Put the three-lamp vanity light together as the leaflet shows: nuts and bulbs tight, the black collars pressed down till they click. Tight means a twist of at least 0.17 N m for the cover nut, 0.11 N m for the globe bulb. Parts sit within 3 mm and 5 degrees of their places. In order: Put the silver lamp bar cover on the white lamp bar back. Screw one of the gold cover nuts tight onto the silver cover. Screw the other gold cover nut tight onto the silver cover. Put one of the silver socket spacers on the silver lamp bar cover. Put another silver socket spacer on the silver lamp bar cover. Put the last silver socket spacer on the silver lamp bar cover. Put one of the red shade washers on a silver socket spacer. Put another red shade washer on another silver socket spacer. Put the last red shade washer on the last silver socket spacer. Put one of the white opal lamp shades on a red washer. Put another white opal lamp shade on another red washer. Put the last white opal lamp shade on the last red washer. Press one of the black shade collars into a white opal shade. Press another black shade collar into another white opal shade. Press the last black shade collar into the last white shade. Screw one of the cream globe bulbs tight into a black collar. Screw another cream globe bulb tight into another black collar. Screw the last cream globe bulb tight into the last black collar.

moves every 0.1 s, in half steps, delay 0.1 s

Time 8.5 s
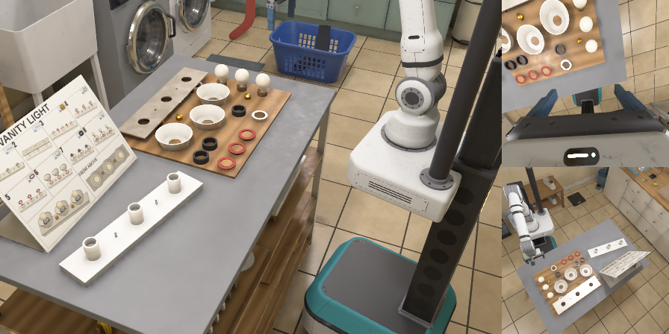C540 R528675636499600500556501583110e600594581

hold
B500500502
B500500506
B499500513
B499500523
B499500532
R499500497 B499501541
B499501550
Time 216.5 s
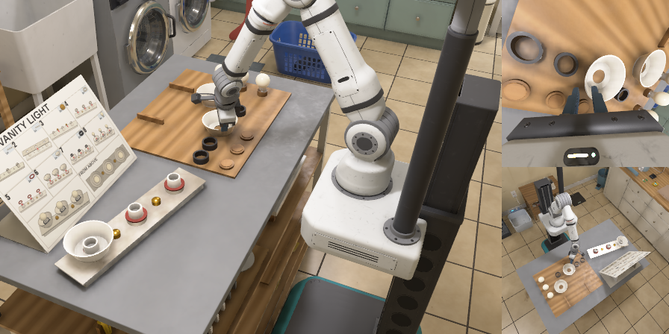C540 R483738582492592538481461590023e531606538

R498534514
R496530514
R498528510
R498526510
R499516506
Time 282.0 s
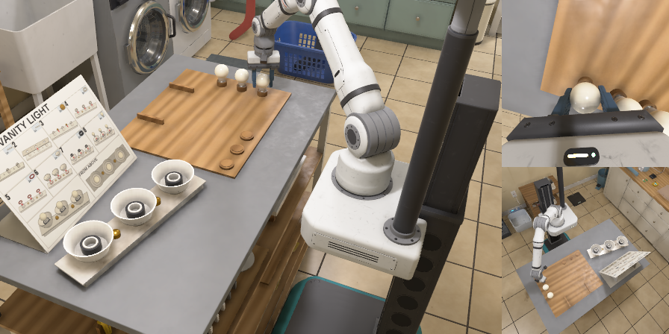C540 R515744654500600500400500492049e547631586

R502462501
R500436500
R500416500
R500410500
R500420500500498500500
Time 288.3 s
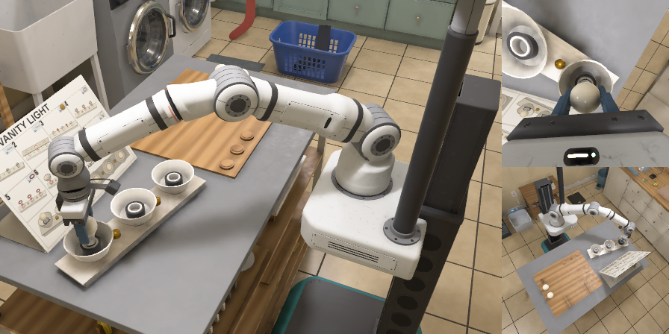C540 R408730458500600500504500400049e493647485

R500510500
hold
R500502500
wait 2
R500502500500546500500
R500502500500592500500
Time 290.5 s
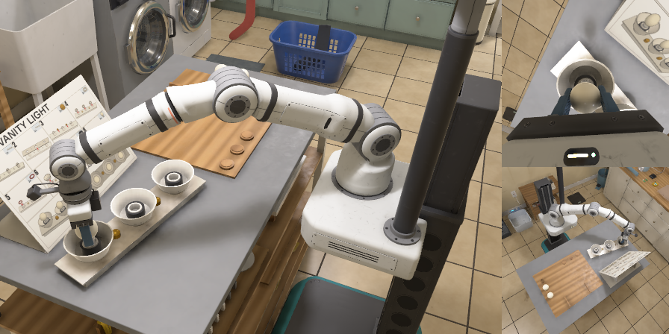C540 R408731458500600499491501600049e493648485

R498502499500618500500
R497502501500618500500
R497502501500616500500
R497502501500616500500
R499502502500616500500
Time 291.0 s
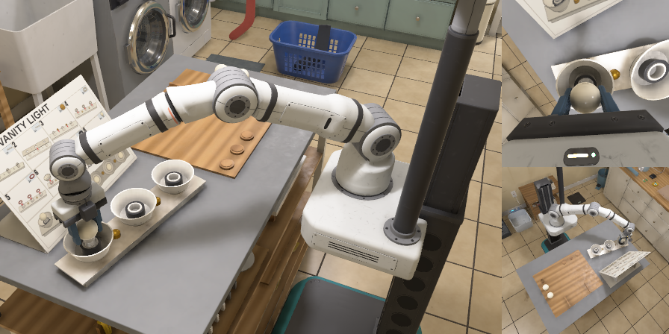C540 R408732458500600499586500551049e493648485

R499502502500618500500
R499502502500618500500
R499502502500616500500
R499502502500616500500
R500502500500618500500
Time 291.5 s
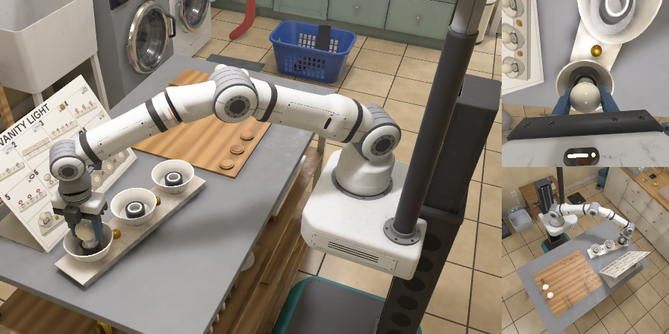C540 R408732458500600499588500452049e493648485

R500502500500610500500
R500502500500572500500
R500502500500528500510
R500502500500504500509
hold
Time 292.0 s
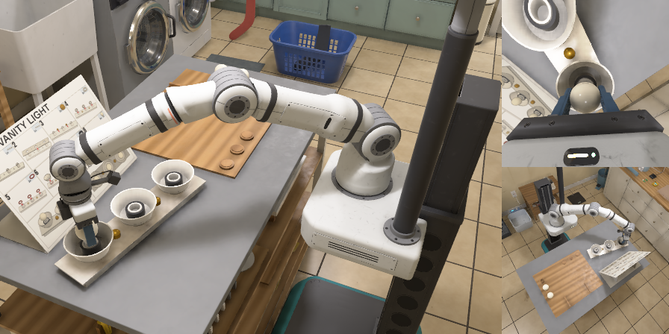C540 R408732458500600499552500414052e493648485

hold
R500498500500492500500
R500498500500454500500
R500498500500412500500
R500498500500388500500
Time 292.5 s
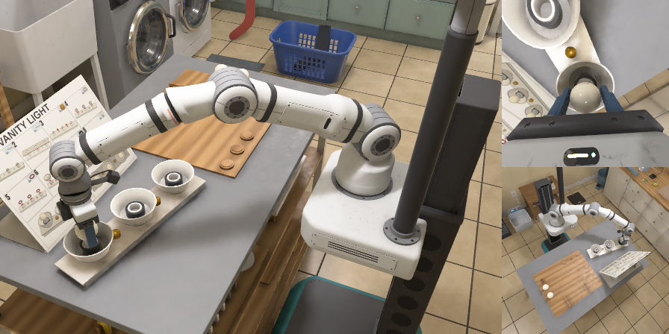C540 R408732458500600499568500427058e493648485

R500500500500384500500
R500500500500382500500
R500500500500382500500
R502498501500382500500
R502500501500384500500
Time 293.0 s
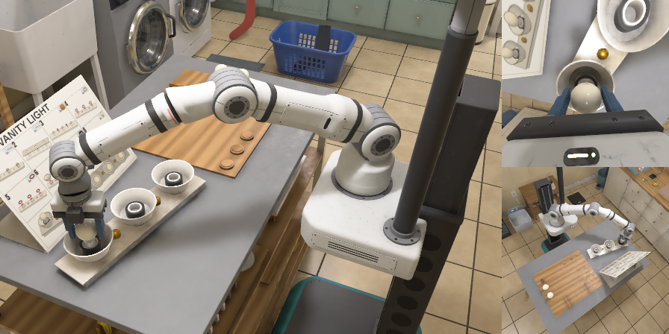C540 R408732458500600499598500521058e493648485

R500500500500384500500
R500500500500382500500
R500500500500382500500
R500498500500384500500
R500498500502384501500
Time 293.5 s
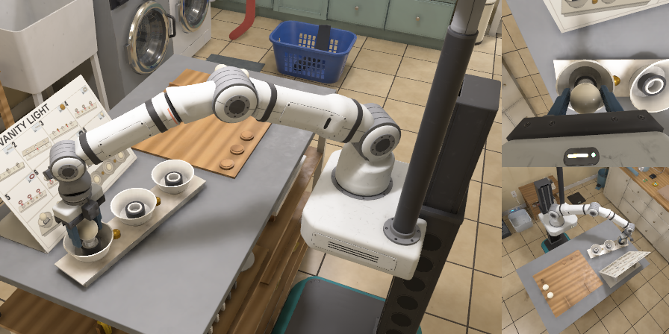C540 R408732458500600499523501597058e493648485

R500500500502382501500
R501500498501382498500
R500500500501382498500
R500500500500384500500
R502500501500384500500
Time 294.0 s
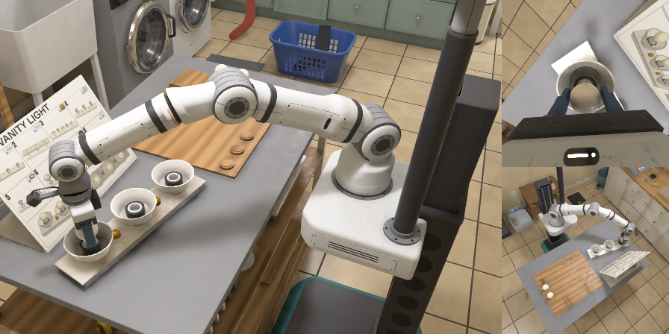C540 R407732458500600500435500576058e493648485

R502498501500382500500
R500500500500382500500
R500500500500382500500
R500500500500384500500
R500498500500384500500
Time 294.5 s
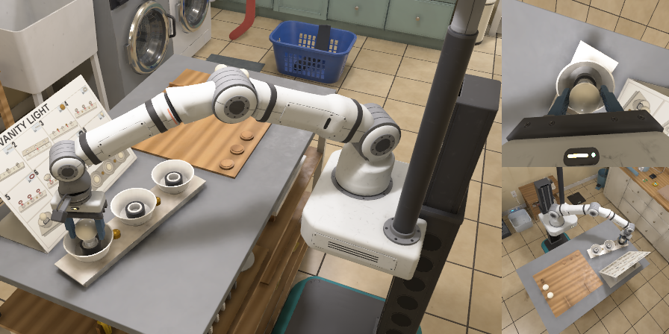C540 R408732458500600499404500473058e493648485

R500498500500382500500
R500500500500382500500
R500500500500382500500
R500500500500384500500
R500498500500392500500
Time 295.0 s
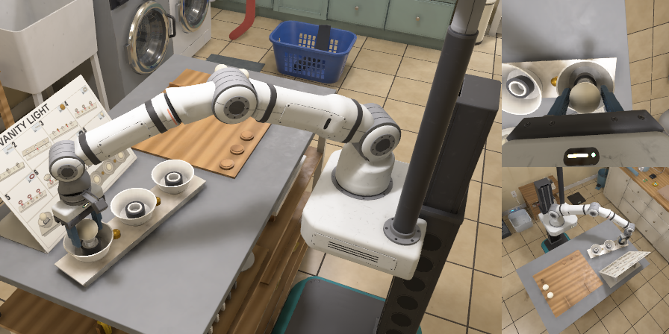C540 R408732458500600500474500403058e493648485

R502498501500428500500
hold
R500500500
hold
hold
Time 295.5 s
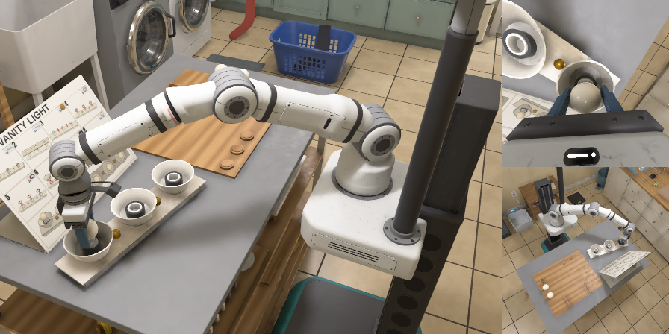C540 R408732458500600500505500400058e493648485

R503498499
R503498499500500500484
R503498499
hold
hold
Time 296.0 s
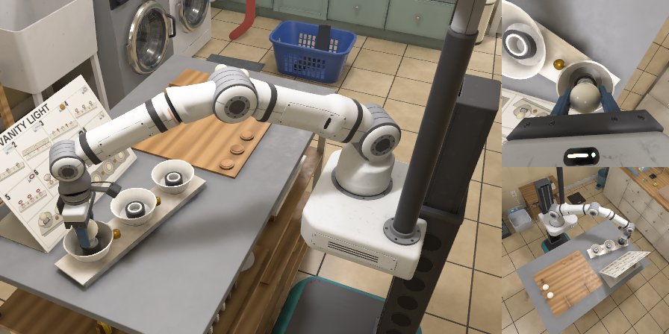C540 R408732458500600500505500400050e493648485

R500500500500508500500
R500500500500546500500
R500500500499588502491
R500500500499612502500
R500500500500616500500
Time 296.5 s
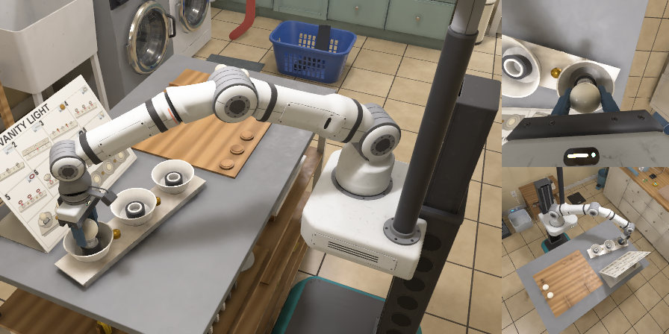C540 R408732458500600500456499410050e493647485

R500500500500618500500
R500500500500618500500
R500500500500618500500
R502500501500616500500
R502500501500616500500
